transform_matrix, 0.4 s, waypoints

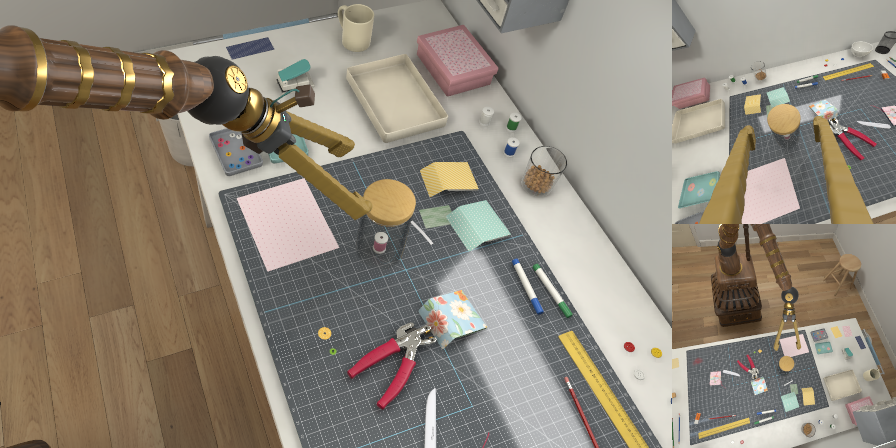R 1003 264 270, 66 -11 -74, -15 -99 0, 119. Camera 685 -383 1167, 24 52 -82, 94 -34 5
matrix: 0.732 -0.152 0.664 1.003 -0.110 -0.988 -0.105 0.264 0.673 0.004 -0.740 0.270; gripper: 0.119

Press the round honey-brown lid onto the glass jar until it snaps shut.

done
